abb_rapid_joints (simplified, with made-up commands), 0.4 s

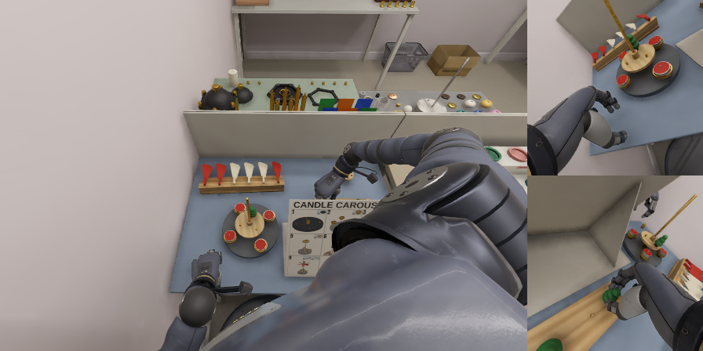R joints 20 66 -66 61 129 -63 -118, 290 -465 813, -17 1 -98, 8 100 0, 18, tips 15 30 124, 24 63 125, 6 64 125, -10 40 64, -21 39 58. L joints -9 15 -51 109 -17 -59 33, 308 -13 849, 0 0 -100, -91 42 0, 44, tips 15 -17 125, 24 -76 126, 6 -76 125, -10 -40 66, -22 -39 59. Torso joints 875. Base. Head -35 55. Camera 109 -42 1575, 46 -33 -82, -58 -81 0
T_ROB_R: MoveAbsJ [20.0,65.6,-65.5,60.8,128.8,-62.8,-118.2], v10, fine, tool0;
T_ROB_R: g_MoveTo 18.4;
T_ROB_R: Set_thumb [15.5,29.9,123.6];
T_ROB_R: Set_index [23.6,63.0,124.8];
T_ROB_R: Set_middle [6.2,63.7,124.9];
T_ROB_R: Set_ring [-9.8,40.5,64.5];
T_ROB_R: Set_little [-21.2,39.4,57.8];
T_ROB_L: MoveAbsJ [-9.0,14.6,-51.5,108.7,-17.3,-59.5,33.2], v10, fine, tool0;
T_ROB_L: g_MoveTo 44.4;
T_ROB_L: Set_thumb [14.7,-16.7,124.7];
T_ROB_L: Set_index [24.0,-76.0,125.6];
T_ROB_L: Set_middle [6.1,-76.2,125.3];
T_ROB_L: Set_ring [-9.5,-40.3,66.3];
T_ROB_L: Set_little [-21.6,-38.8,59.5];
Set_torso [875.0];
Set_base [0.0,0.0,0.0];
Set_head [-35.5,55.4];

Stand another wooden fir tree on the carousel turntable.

T_ROB_R: MoveAbsJ [20.8,68.9,-65.1,66.9,127.4,-62.7,-114.7], v80, fine, tool0;
T_ROB_R: g_MoveTo 2.8;
T_ROB_R: Set_thumb [16.5,42.9,120.6];
T_ROB_R: Set_index [22.8,56.6,123.9];
T_ROB_R: Set_middle [6.1,57.3,123.0];
T_ROB_R: Set_ring [-9.7,40.1,60.5];
T_ROB_R: Set_little [-20.2,39.4,54.8];
T_ROB_L: MoveAbsJ [-9.0,14.6,-51.5,108.7,-17.3,-59.4,33.2], v10, fine, tool0;
T_ROB_L: g_MoveTo 44.7;
T_ROB_L: Set_thumb [14.6,-16.8,124.7];
T_ROB_L: Set_index [24.0,-75.9,125.6];
T_ROB_L: Set_middle [6.1,-76.8,125.5];
T_ROB_L: Set_ring [-9.6,-40.2,65.6];
T_ROB_L: Set_little [-21.5,-38.8,59.6];
Set_head [-35.4,55.4];
